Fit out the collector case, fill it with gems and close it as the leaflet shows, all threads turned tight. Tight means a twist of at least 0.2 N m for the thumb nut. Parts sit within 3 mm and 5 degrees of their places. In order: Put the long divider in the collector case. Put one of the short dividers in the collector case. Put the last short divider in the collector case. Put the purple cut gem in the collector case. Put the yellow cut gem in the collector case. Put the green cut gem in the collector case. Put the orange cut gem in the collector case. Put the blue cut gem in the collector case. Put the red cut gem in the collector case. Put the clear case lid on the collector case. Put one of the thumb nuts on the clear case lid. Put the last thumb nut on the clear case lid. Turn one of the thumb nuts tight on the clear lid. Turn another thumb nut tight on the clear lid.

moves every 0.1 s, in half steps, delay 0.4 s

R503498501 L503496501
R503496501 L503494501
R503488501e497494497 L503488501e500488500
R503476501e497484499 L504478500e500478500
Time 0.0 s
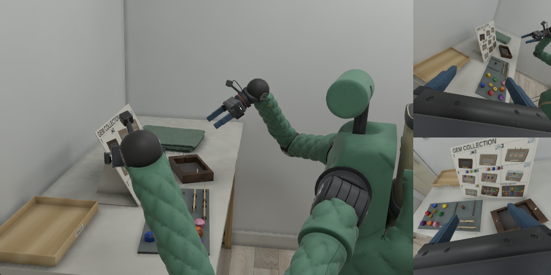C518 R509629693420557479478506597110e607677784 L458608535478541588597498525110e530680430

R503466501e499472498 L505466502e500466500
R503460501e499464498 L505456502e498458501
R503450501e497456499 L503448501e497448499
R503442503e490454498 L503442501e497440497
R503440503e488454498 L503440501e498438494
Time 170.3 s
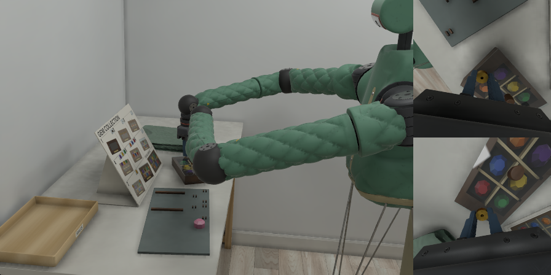C518 R485679741499600500439500421024e599604794 L499679695499600500438500579024e511621568

R502496498498616500500 L504496497498616498500
R502496500498614500500 L502496498498614500500
R502496500498618500500 L501496496498618500500
R502496498500616500500e491512494 L501496496498616500500
R502496498500616500500 L501496496498616500500
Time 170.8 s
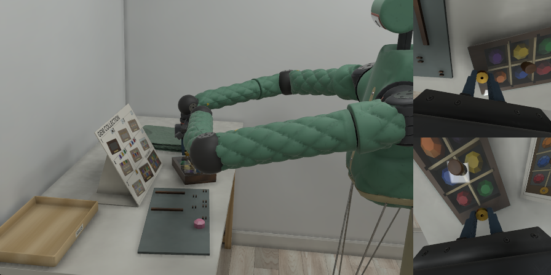C518 R485679741500600500400500501024e599605794 L499679695500600500525500597024e509614569

R502496498500616500500 L501496496498614500500
R502498498500618500500 L501496496498618500500
R502498500498616500500 L501496496498616500500
R502498498498614500500e493514493 L503496495498614500500
R502498498498616498500 L501496496496616501500
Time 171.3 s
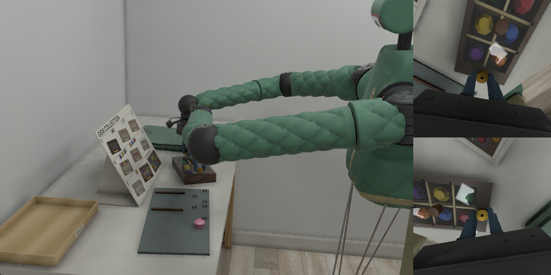C518 R485679741499600500451500587024e600608794 L499679695500600500596500527024e508608569

R502498498498616498500 L501496496496618501500
R502498500498614500500 L502496498498614500500
R502498498500618500500e493512493 L502496498498616500500
R502498498498618500500 L502496498498618500500
R502498498498614500500 L502496498498616500500
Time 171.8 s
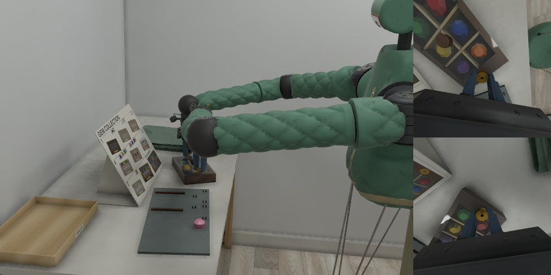C518 R485679741499600500559501581024e600611793 L499679695499600499565500424024e507602570

R502498498498614500500 L502496498498616500500
R502498498498612500500 L502496498498614500500
R502498498498598500500 L502496498498616500500
R502498498498576500500e491510494 L502496500498612500500
R502498498500544500500 L502496500498598500500
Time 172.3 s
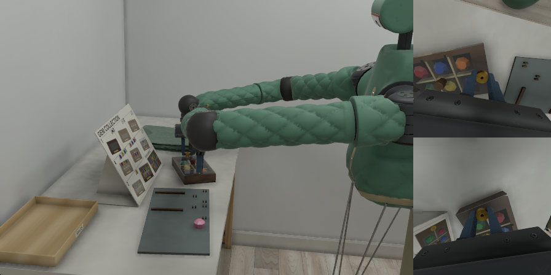C518 R485679741499600500600501500024e601613793 L499679695499600500476500403024e506598570

R502498498500516500500 L502496500498576500500
L502496498498544500500
hold
hold
hold
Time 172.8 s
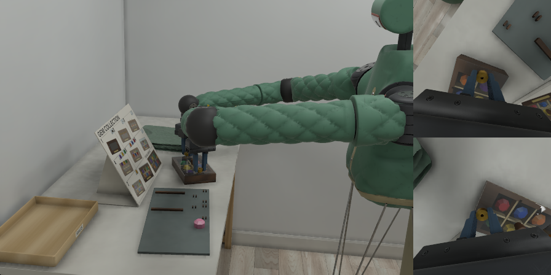C518 R485679741499600500579501438024e601614793 L499679695499600500405500468024e506595571

R502498498500500500510 L502496500500500500510
hold
hold
hold
L502496498500484502500
L502496498500458502500
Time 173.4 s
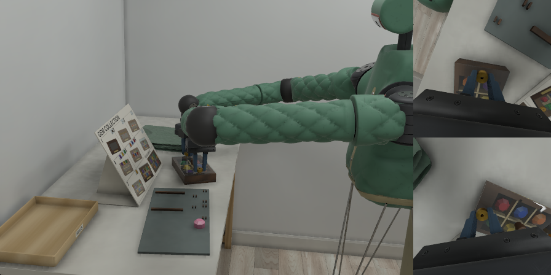C518 R485679741499600500579501438030e601614793 L499679695499600500403500475024e506595571

R502494498500486500500 L502498498500428500500
R502494498500458500500 L502498498500404500500
R502496498500428500500 L502498498500390500500
R502496498500402500500 L504496497500384500500
R502496498500388500500 L504496497502382500500
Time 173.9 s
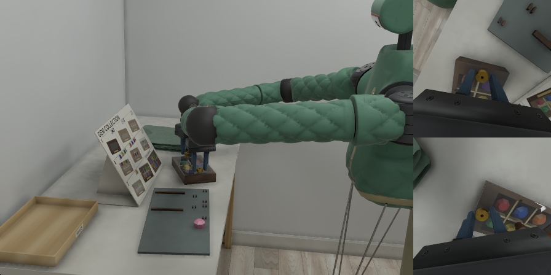C518 R485679741499600500579501439034e601614793 L499679695499600500410499457034e506595571

R502496498502386502500 L502496498502384502500
R504496497502384502500e487492496 L502496498500384500500
R504496497502384500500 L502498498500384500500
R502494498500384500500 L502498498500384500500
R502496498500384500500 L502498498502384500500
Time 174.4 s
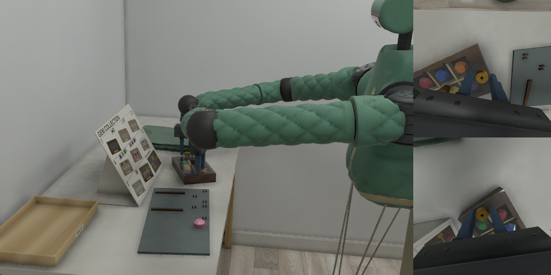C518 R485679741500600499600500500034e601613793 L499679695500600499477499403034e506598571

R500496500500386502500 L502496498502386502500
R502496498502384502500e485494495 L502496498500384502500
R502496498502384500500 L504496497500384500500
R502496498502384500500 L502498498502384500500
R502498498500384500500 L502498498500384500500
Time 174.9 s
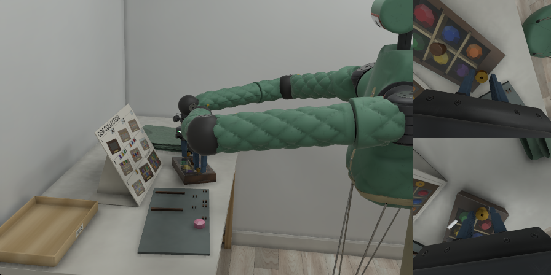C518 R485679741500600500550500586034e600611793 L499679695500600500572499431034e507602570

R502496498500384500500 L502496498500384500500
R502496498500384500500e485492495 L504496499500384500500
R502496498502386500500 L502496498500386502500e510538508
R502494498502384502500 L502498498500384502500
R504496497500384500500 L502498498500384500500
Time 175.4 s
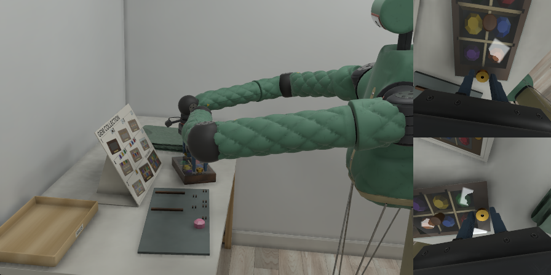C518 R485679741499600500451499587034e600608794 L499679695500600500596500528034e508606569

R502496500500384500500 L502496500500384500500
R502496500502384500500 L502496500500384502500
R502496498502384500500 L502498498500384502500
R502496498502386500500 L502498498502386500500
R502496498500386500500 L502498498502396500500
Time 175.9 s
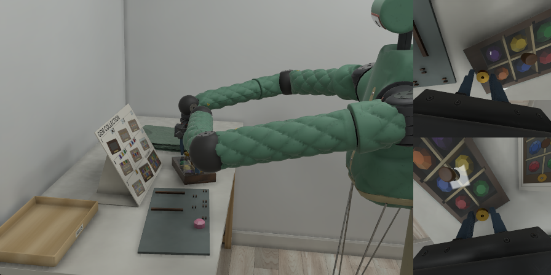C518 R485679741499600500400499491034e599605794 L499679695500600500515500599034e509615568

R502496498500386500500e485492495 L502498498500414500500
R502496498500394500500 L502496498500440500500
R502496498502412502500 L504498497500472500500
R502498498502440500500
R502496498500472500500
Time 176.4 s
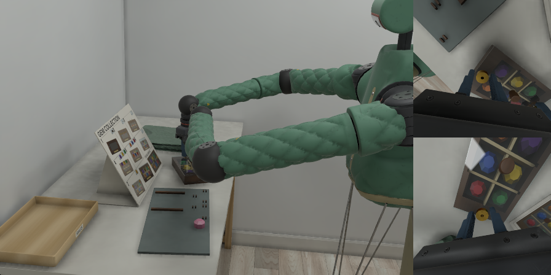C518 R485679741499600500458499409034e599603794 L499679695499600501425499566034e512622568

hold
hold
R502496498500502500483 L502496500500500500483
hold
L502496498
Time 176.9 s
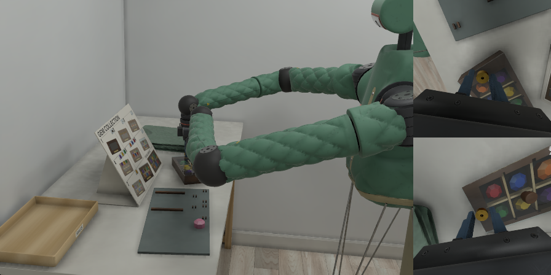C518 R485679741499600500512500401034e599602794 L499679695499600500414499551034e512624568

hold
hold
hold
R504496497500500500490 L502496498500500502490
hold
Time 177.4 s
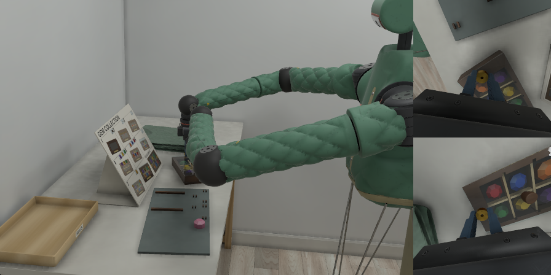C518 R485679741499600499512500401024e599602794 L499679695499600500414499551024e512624568

hold
hold
R502496498
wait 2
R502496498500528500500
R502496498500558500500 L502496498500504500500
R502496498500586500500 L502496498500528500500
R502496498500604500500 L502496498500556500500
R502496498498614498500 L502496498500586500500
R502496498498614498500e486508492 L502496498500604500500
R502496498498614500500 L502496498498612500500
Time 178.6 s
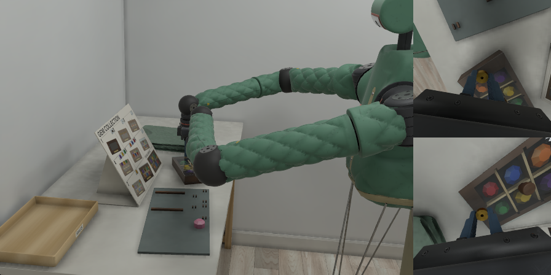C518 R485679741499600500476500403024e599603794 L499679695499600500418499557024e512623568

R502496498498616500500 L502496498498616502500
R502496498498614500500 L502496498500614500500
R502496498498618500500 L502496498498618500500
R502496498498616500500 L502496498498616500500
R502496498498616500500 L504496497498616500500
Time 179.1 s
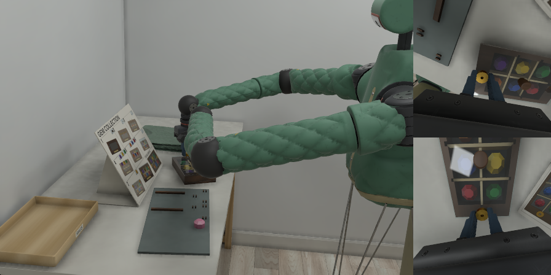C518 R485679741499600500405499470024e599605794 L499679695499600500494499600024e510616568

R502496498498614500500e491510494 L502496498498614500500
R502496498498616500500 L502496498498616502500
R502496498498618500500 L502496498498618502500
R502496498498614500500 L502496498498614502500
R502496498498614500500 L502496498498614502500
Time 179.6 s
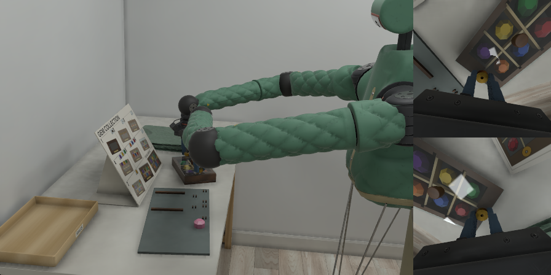C518 R485679741499600500426500568024e600607794 L499679695500600501583500556024e508609569

R502496498498616500500e491510494 L502496498498616502500
R502496498496616501500 L502496498498614500500
R502496498496616501500 L502496498498616500500
R502496498498618500500 L502496498498618500500
R502496498498614500500 L501496496498616500500
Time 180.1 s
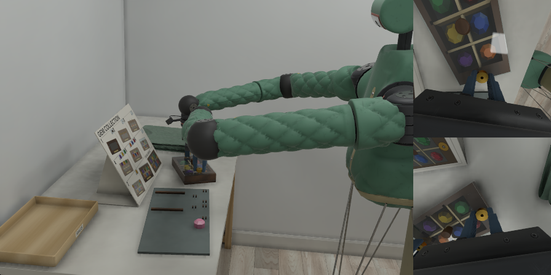C518 R485679741499600500511500599024e600609794 L499679695500600500594500466024e507604569

R502496498498616500500 L501496496498618500500
R502496498498614500500e490514492 L501496496498614500500
R502496498498618500500 L502496498498616502500
R502496498496614501500 L502496498498616502500
R502496498498598500500 L502496498498618500500
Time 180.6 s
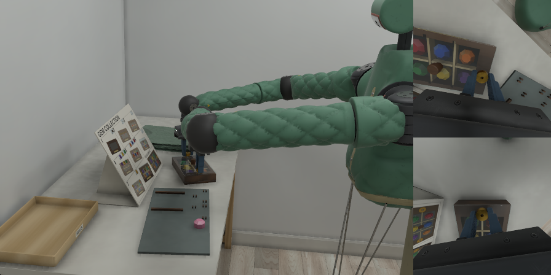C518 R485679741499600500591501541024e601611793 L499679695500600500517500402024e507600570

R502496498498576500500 L502496498498612500500
R502496498498544500500 L502496498498596502500
L502496498498576502500
R502496498500502500500 L502496498498544502500
hold
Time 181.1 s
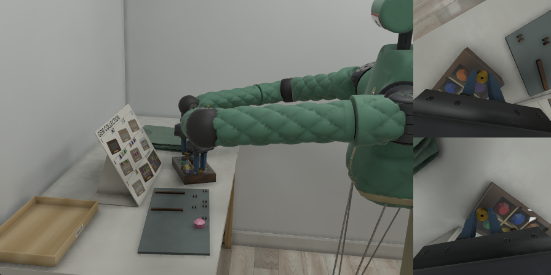C518 R485679741499600500583501444024e601615793 L499679695500600500418500442024e506596571

hold
hold
R502496498500500500510 L502496498500500502510
hold
hold
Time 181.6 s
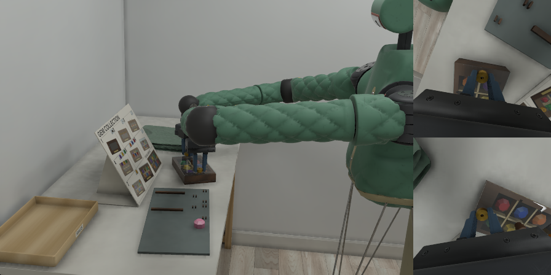C518 R485679741499600500579501438024e601615792 L499679695499600500403500475024e506595571

hold
L502496498500486500500
L502496498500458500500
R502496498500486500500 L502498498500428500500
R502496498500458500500e489498496 L504498497500404500500
R502496498500428502500 L504496497500392500500
